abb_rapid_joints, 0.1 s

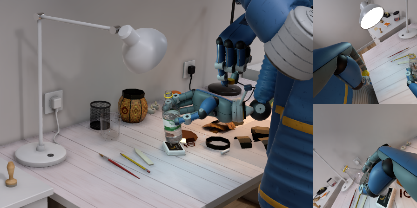R joints 94 27 19 106 -52 72 51, 668 -109 894, 31 91 -28, 95 -28 14, 54, tips 24 34 197, 37 113 199, 6 115 200, -21 114 193. L joints 124 -14 68 94 126 98 2, 432 -88 1089, 0 -1 -100, 0 -100 1, 10, tips 27 -50 197, 29 -100 199, 11 -72 101, -18 -69 90. Torso joints 329. Camera -443 1266 1528, 62 -71 -32, -74 -67 6
T_ROB_R: MoveAbsJ [93.7,26.7,19.2,105.8,-52.1,71.8,50.7], vmax, fine, tool0;
T_ROB_R: g_MoveTo 53.8;
T_ROB_R: Set_thumb [23.9,34.2,197.3];
T_ROB_R: Set_index [37.4,113.3,199.2];
T_ROB_R: Set_middle [6.2,114.5,199.6];
T_ROB_R: Set_ring [-21.5,114.4,193.2];
T_ROB_L: MoveAbsJ [123.6,-13.9,68.1,93.8,126.1,98.4,2.3], vmax, fine, tool0;
T_ROB_L: g_MoveTo 9.5;
T_ROB_L: Set_thumb [27.3,-50.5,197.1];
T_ROB_L: Set_index [29.2,-100.0,199.2];
T_ROB_L: Set_middle [11.2,-71.8,101.3];
T_ROB_L: Set_ring [-18.4,-68.7,90.1];
Set_torso [329.2];

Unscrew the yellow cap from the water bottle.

T_ROB_R: MoveAbsJ [95.7,24.4,20.0,105.1,-42.0,71.0,42.6], vmax, fine, tool0;
T_ROB_R: g_MoveTo 38.6;
T_ROB_R: Set_thumb [25.9,64.2,191.3];
T_ROB_R: Set_index [36.8,97.7,196.2];
T_ROB_R: Set_middle [6.7,104.3,196.6];
T_ROB_R: Set_ring [-21.2,109.4,192.1];
T_ROB_L: MoveAbsJ [123.6,-13.9,68.1,93.9,126.1,98.4,2.3], vmax, fine, tool0;
T_ROB_L: g_MoveTo 0.0;
T_ROB_L: Set_thumb [30.9,-79.3,187.1];
T_ROB_L: Set_index [33.6,-72.4,189.4];
T_ROB_L: Set_middle [11.1,-71.8,101.2];
T_ROB_L: Set_ring [-18.8,-68.3,90.3];
